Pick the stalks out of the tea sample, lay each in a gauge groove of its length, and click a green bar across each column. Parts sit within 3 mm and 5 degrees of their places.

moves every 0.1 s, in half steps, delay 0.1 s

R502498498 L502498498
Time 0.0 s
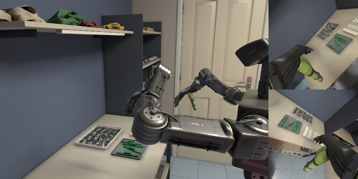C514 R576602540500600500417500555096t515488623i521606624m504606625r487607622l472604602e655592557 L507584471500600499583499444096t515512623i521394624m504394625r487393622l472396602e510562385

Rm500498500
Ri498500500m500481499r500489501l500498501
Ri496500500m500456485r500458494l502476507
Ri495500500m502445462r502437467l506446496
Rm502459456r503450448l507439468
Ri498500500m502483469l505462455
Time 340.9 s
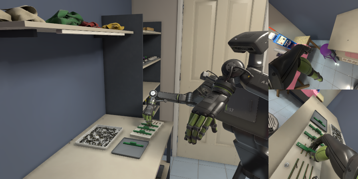C514 R529657610498600500456499410006t515536624i525557625m508557625r490543556l478542551e604609601 L553577403501600500588499548096t515512623i521394624m504394625r487393622l472396602e631555365

hold
hold
R502496498
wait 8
Rt502516494i498493497m498492496
Rt500501500i500499500m500499500
Rt500498500i500502500m500502500
R502498500t500496500i500504500m501504500
Rt500496500i500506500m500507500r500499502l500499501
Rt500496500i500505500r500498504l500498504
Rt500498500i499503500m499503500r500499503l500499503
Rr500499506l501499505
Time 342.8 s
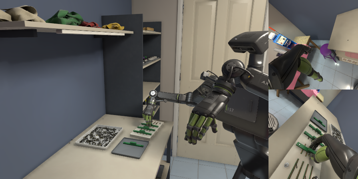C514 R529657609498600500456499410018t515530624i525563625m508564625r490542558l478540553e604609601 L553577403501600500588499548096t515512623i521394624m504394625r487393622l472396602e631554365

R500484494t500501500
R498460488502500496500r500499505l501499504
R485454468502498496500l500500502
R464470439l500500502
R450486419500496500500
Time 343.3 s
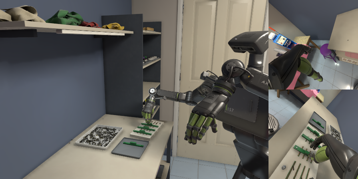C514 R528651606499600501457500410019t515530624i524564625m507564625r490540565l479539559e603607602 L553577403501600500588499548096t515512623i521394624m504394625r487393622l472396602e630554365

R445492412500496500500
R445496412498496500500
R445496412498496500500e454494491
R447496411498496502500e452490491
R447496411500496502500
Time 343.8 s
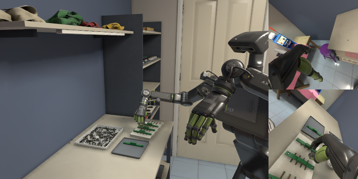C514 R513650583501600501460501408019t515530624i524564625m507564625r490540566l479539560e593607600 L553577403501600500588499548096t515512623i521394624m504394625r487393622l472396602e630554365

R447496411500496502500
R447496411498496502500
R447496413498496502500
R450496417498496502500
R458498429
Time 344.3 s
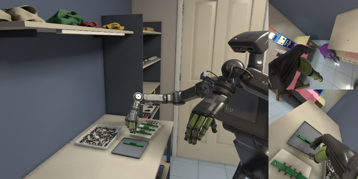C514 R498650560501600501464501407019t515530624i524564625m507564625r490540566l479539560e577605594 L553577403501600500588499548096t515512623i521394624m504394625r487393622l472396602e631554365

R470502447500498502500
R483504468
hold
R502498498
hold
